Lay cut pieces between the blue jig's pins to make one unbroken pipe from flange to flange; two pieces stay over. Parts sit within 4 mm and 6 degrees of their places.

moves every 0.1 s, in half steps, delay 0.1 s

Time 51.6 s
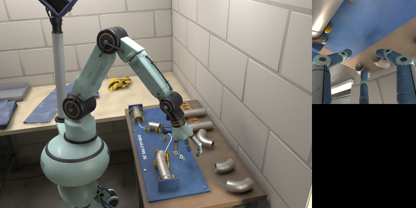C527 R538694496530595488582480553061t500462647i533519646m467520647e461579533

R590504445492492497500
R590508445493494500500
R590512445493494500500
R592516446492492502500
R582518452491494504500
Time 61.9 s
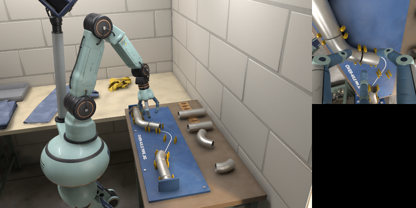C527 R491696598517598494581482444062t500461647i534520647m466519647e436567567

R600490487522530488500
R598494486515532491500
R600498487509532494500
R600500487503532495500
R597502487497532498500
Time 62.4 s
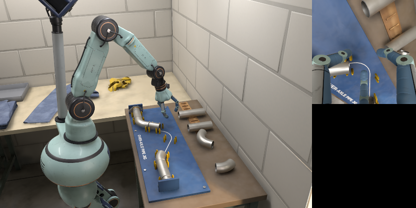C527 R519694594525597503559487421062t500461647i534520647m466519647e448572567

R597504487493532500500
R600508487487534502500
R596514489486534503500
R585518489486532503500
R567520490487526502500
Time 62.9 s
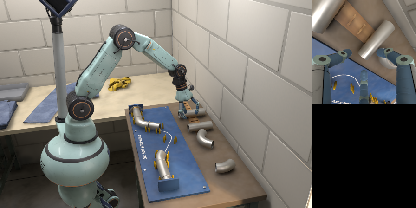C527 R545696590521597487532480407062t500461647i534520647m466519647e467586573

R545522492491518499500
R526520495494512499500
R511512497496506500500
R503504499498502499500
hold
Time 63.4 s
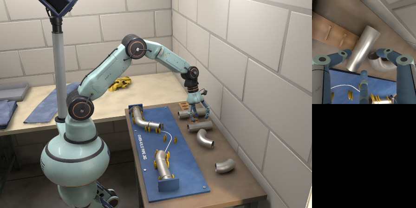C527 R554701588518596477520474406062t500461647i534520647m466519647e473594575

hold
R500514496t500495500i503502500m496502500
R504528490
R507536488t500496500
R509538489
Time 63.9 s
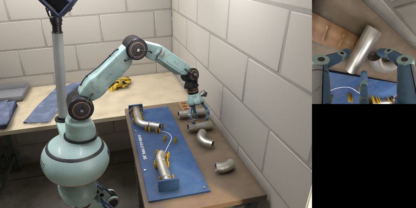C527 R555705587519596477520474406068t500457647i536521647m464521647e475596575

R507536493
R504528493
R503518495
R502510497
hold
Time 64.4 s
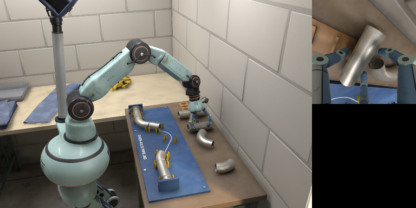C527 R556712585519596477520474405070t500457646i537521647m463521647e478600575

hold
hold
Rt500512500i489494500m510494500
hold
Rt500512500i489494500m510494500
Rt500505498i496496498m505496498
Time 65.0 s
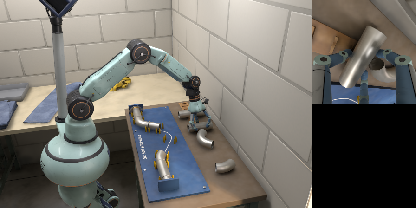C527 R556713585519596477520474405057t500462648i530520647m469519647e478600575

Rt500515494i485488493m516489493
Rt500525490i474481486m526482486
R502492501t500529489i473480485m526481486
R500476500t500532488i480479488m521480488
R497456498501498498500t500531488i490480492m512480492
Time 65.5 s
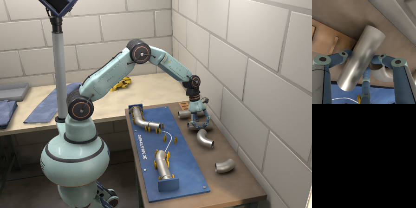C527 R556712585519596477520474406039t500462646i514517642m485517642e478600575

R491440492507492497500t500530489i495479494m507480494
R474436474512478496500t500531488m506479493
R451444451519464493500i496478493
R432458435518456490500i497478493m505478493
R425470428510454492500
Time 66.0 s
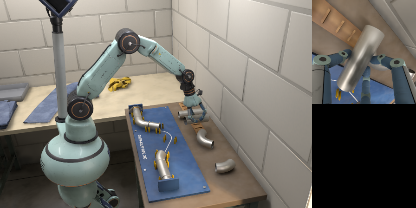C527 R547696576528596495541483411038t500462647i514516642m485516643e463580564

R423478427499454494500i499477494m503477493
R423484427491454499500
R421490426486454503500i501477495m502477494
R420494424484454507500t500533487i502477495m501477494
R423502427485454509500
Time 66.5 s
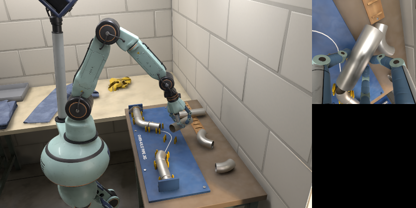C527 R526692556530596502575478438038t500460647i514514642m484514643e446569554

R432508432488456511500i503478495m500477493
R443514444494462510500
R456516457499470509500
R471518470501478506500
R484520483502484504500
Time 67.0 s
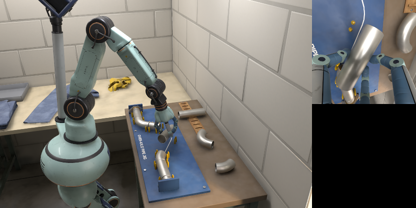C527 R512696542522597506592481465038t500459647i514514642m484513643e443567549

R493516493
hold
R500500500499498502500i504478496m501478494
hold
hold
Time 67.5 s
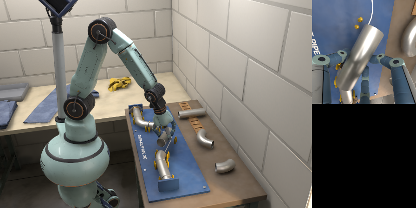C527 R511698541520598508594483469038t500459647i514513643m484513643e445568549

R500502500506500499500
R501504498514498497500
R500506496517496496500
R502506497515496495500
R501514498
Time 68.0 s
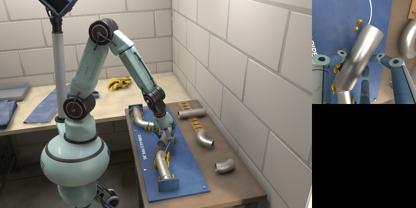C527 R511699541523596519594483469038t500459647i514513643m484513643e447569546

R499524497
R499530497
R498532496
R497528498
R497524498
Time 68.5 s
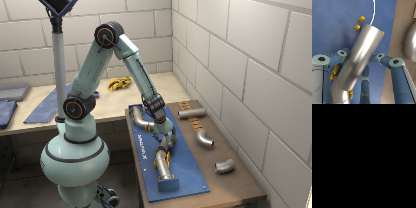C527 R511707540524595519594483469038t500459647i514513643m484513643e453572544

R498518499
R500514500
R500510500
R500506500t500535486i504479496m500479494
hold
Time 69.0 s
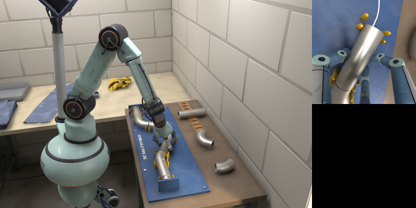C527 R511711540524595519594483469038t500459647i514513643m484514644e456574543

hold
R500502500t500527491i502486498m503486496
Rt500509498i500496500m501496499
Rt500499500i501500500m499500500
Rt500497500i503501500m497501500
Rt500495500i505502500m495501500
Rt500493500i520507503m482506502
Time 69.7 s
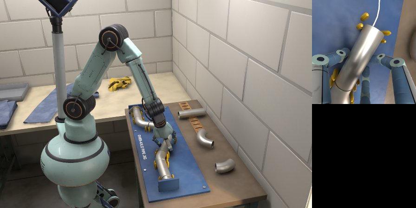C527 R511711540524595519594483469044t500456647i516515643m482516644e456574543

Rt500493500i524509503m478507502
Rt500499500i517505503m485505502
R498498499t500505500m494502501
R496486495t500508500i501499501
R494470494500498500500
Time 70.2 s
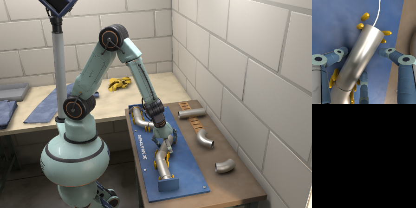C527 R511710540524595519594483469070t500455647i537522646m464521646e455574543

R494452494497492498500t500503500
R498444496491486495500
R514450504479472492500
R531462514471458489500
R546474521470452488500
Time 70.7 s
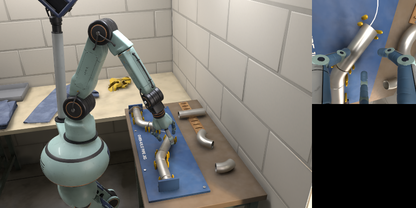C527 R512698540525596513596476487068t500458647i536521647m464521646e446568546

R550482522471450489500
R552490523475448491500
R554492524476446492500
R557496526478446494500
R557500526482444496500
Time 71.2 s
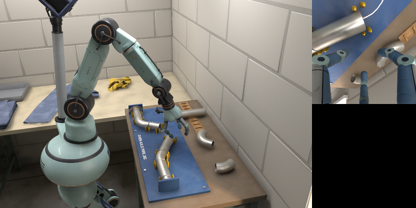C527 R527694546531595502585472545068t500458647i536521647m464521646e449570551

R560504525483442497500
R559506522485444498500
R558510524487444502500
R558514524486444503500
R550520522489450503500
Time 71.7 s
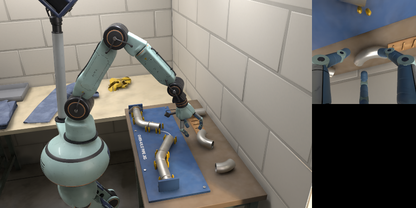C527 R543697553528596505548481586068t500458647i536521647m464521646e461577553

R539524517491458504500
R527524510492470502500
R517522506494480501500
R508512503
R502504501500498500500
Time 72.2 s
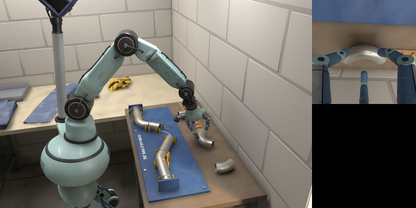C527 R550703556524597506525488596068t500458647i536521647m464521646e468583553

hold
hold
R502514501t500503499i497498499m503498499
R504530500t500507499i492495499m507495499
R509540501t500503500i497498500m502498500
R511540502t500499501i501501501m499500501
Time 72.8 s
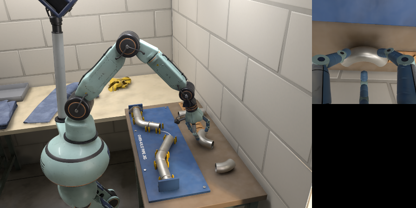C527 R550707556524597506525488596059t500462646i532519646m468519646e472586553

R509536501501498498500m497502501
R506526501t500498500
R504518500500500500500
R503510502
R502506501
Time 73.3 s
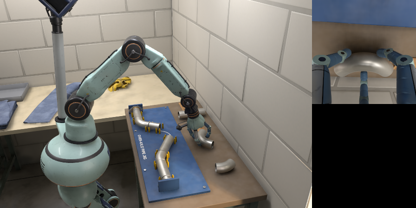C527 R552714556525597507524487596064t500460647i534520647m466520647e476591554

R500502500
hold
hold
Rt500506500i494496500m505497500
Rt500512500i489493500m511494500
Rt500512500i489493500
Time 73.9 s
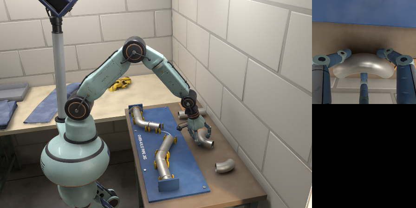C527 R553715557525597507524487596059t500463647i532519647m467519647e476591554

Rt500506500m501499500
Rt500505498i492497497m510494496
Rt500510495i485494493m520488491
R500498500t500515493i480492489m527484487
R500484500i481494491
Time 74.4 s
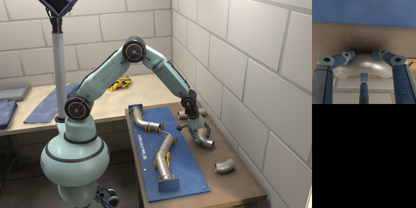C527 R553715557525597507524487596046t500470646i525512646m469518647e476591554

R500468500500502500500t500512495i483498493m526484488
R497452501502510501500i484501495m524485489
R495444504503520502500t500509497i483502495m523485490
R489450507506536501500i483503495
R481462512511552502500
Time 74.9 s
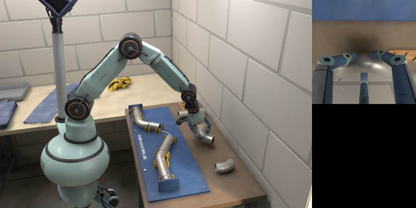C527 R552704557524597505535486593042t500474644i523509644m469518647e469584554

R475472513512558503500i483504495m524485490
R474480515513558501500
R473484516514558500500
R474484515514558500500
R473486514514558500500
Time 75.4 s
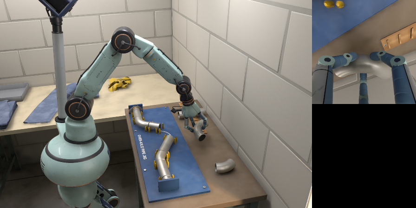C527 R545698561526597503578477559042t500474644i521511644m467517647e462579556

R472488515515558498500t499507497i485504495m526485488
R473488516517558499500
R472490515518558502500
R472492515518558502500
R473494516517556503500t499506498i487503496m527486488
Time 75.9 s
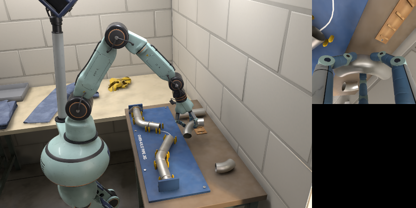C527 R538695565527596503596472506042t500474644i520512644m466517647e456574557

R474492515516556505500
R473494514516558508500
R474496515514556508500t499506498m528487488
R473496516513556510500
R473496516510558514500
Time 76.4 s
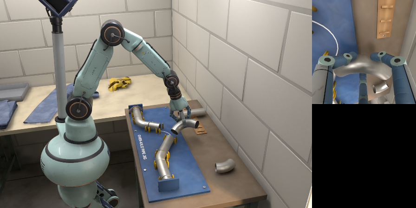C527 R531694569524597503588479457042t500474644i520513644m466517647e452573558

R476498516508558517500
R479502515506556518500
R477502514502556520500
R477502514498556522500
R480504513495556523500
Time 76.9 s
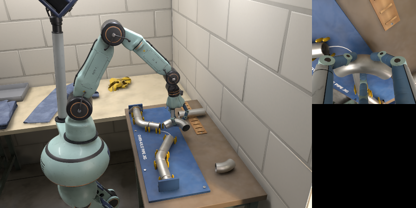C527 R524694573510600499554494416042t500474644i520513645m466517647e453573561

R483508513491554525500
R484510514490550524500t499505498m528487488
R486512510486546522500
R489514507486538519500
R494514506489528514500
